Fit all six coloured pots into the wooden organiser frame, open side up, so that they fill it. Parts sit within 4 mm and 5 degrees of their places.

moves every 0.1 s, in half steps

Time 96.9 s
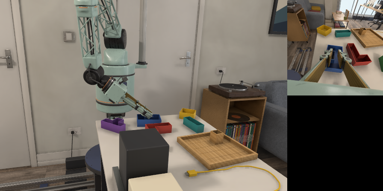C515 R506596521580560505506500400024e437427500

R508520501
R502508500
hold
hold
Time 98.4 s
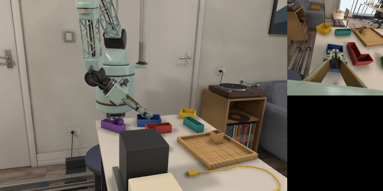C515 R506598521579561505506500400002e438430499

R503476496500502500500
R510456487500506500500
R520442475500512500500
R535438455500520498500
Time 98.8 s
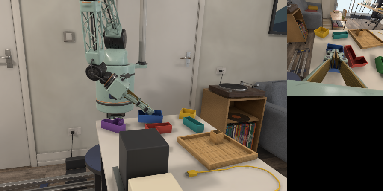C515 R509589518579561501501500400002e441420504

R546444436500528498500
R554464426498534498500
R557482424496538497500
R557494422496540497500
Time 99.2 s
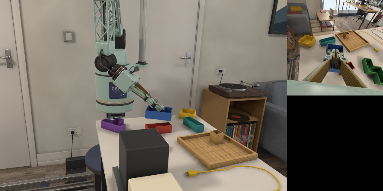C515 R520580503577561483478501402002e455411510

R557500422498538498500
R557502422498538500500
R559502422498540500500
R557500422496540501500
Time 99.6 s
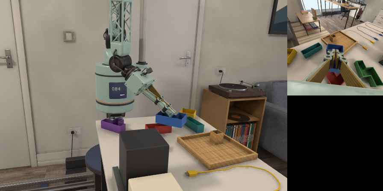C515 R533580485571561463453502412002e474411512

R557502422496540501500
R556504424498540502500
R557504422498540502500
R558510424498540502500
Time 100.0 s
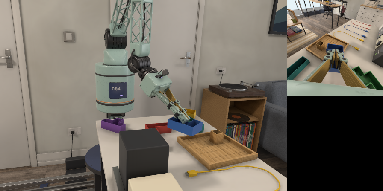C515 R546581468558561446431502428002e495411518

R558518424498540502500
R557522422495540503500
R555524424497540504500
R548526437498536502500
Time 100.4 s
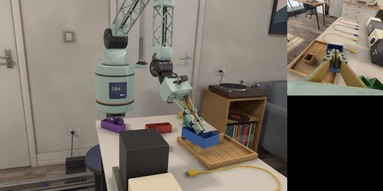C515 R558585451541561432414501450002e515417523

R540522450498528502500
R525514468498518502500
R513510484498510502500
R503504492498504500500
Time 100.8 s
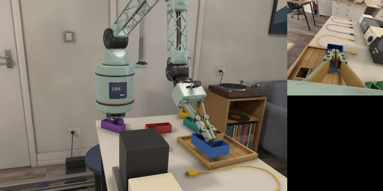C515 R564588443530561426407500463002e526422526

R500504498
hold
hold
hold
hold
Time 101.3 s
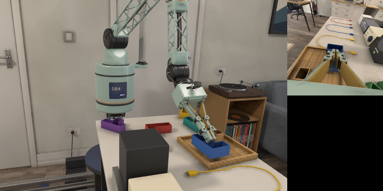C515 R565589443530560426407500463002e526422526

R500504500
R500508502500502502500
R500514502
R500518502
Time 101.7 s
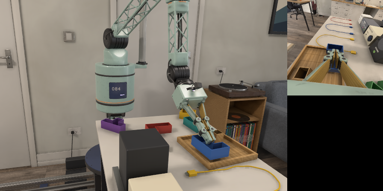C515 R564590443528560426407500464002e527424526

R500522498
R501522496
R499518496
R498512498
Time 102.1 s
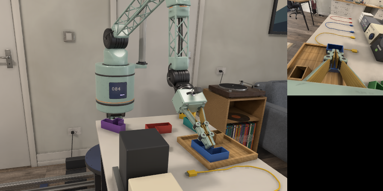C515 R564595442528560425407499464002e528428524

R500506500
hold
hold
R500502500500500500518
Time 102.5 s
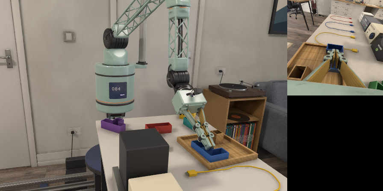C515 R564596442528560425407500464002e528429523

hold
hold
hold
hold
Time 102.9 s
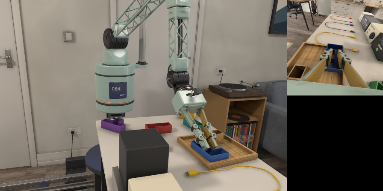C515 R564596442528560425407500464024e528429523

hold
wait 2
R496490499500496500500
R488478500500494500500
R469460503500486500500
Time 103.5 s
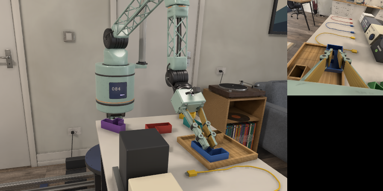C515 R563593442530560426407499462024e526427523

R455452505500478500500
R439456505500470498500
R430472507500464498500
R424486508499460496500
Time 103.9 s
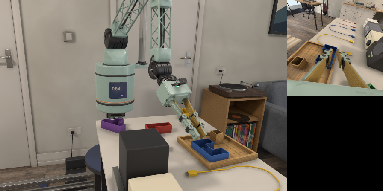C515 R551585444543560433417498445024e506418518

R423496510499460496500
R424502508501460496500
R423502510501460496500
R422504510501460496500
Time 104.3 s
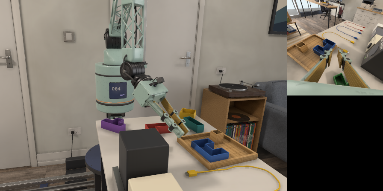C515 R535584446561558447435498424024e479418509

R422506508501460494500
R422508508503460496500
R423510510503462496500
R432510510501466496500
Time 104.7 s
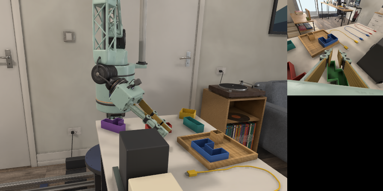C515 R518585448575557466459499409024e454422503

R442512507500472498500
R463510504500480500500
R483504503502490500500
R494502501
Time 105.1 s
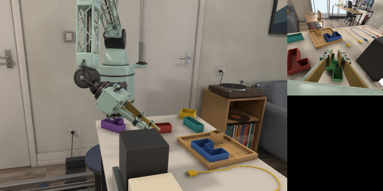C515 R509587449580556478473500404024e443426501

R498500500500500500500
hold
hold
R504506501
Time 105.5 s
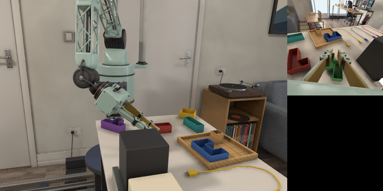C515 R509587449580556478473500404024e443426501

R506512499
R511524496500498500500
R515532496
R517536495
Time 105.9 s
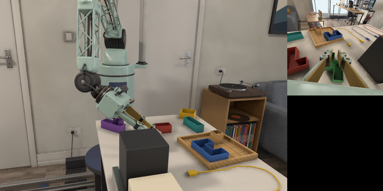C515 R512592448580556479474500403024e445431498

R517532497
R511526496
R507516497
hold
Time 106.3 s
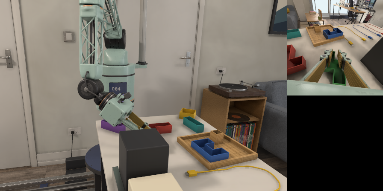C515 R514597447580556479474500403024e447436496

R502502500
hold
R500500500500500500476
hold
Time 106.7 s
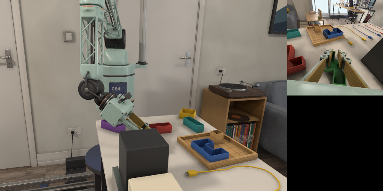C515 R514598447580556478474500403024e447436496

hold
hold
hold
hold
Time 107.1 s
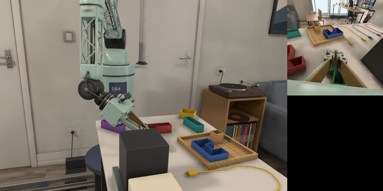C515 R514598447580556478474500403002e447436496

hold
hold
R506492501
R512482502500498500500
R528464502500492502500
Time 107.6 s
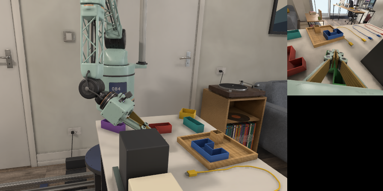C515 R516596448580556479474500403001e448435496

R546450505500488500500
R568440507502482500500
R582438509500480500500
R588448510500478500500
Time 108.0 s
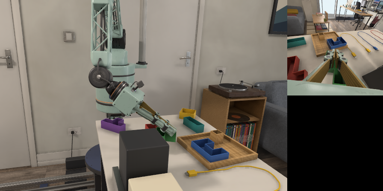C515 R529584449582557489487500401001e458426501

R588462510500478498500
R590482510501478496500
R589494512499478496500
R588500510499478496500
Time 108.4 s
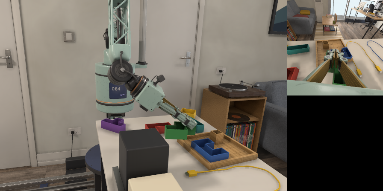C515 R549579452582557504504500400001e471426502

R588500510498478498500
R588504510498480498500
R590506510498480498500
R588506510500480498500
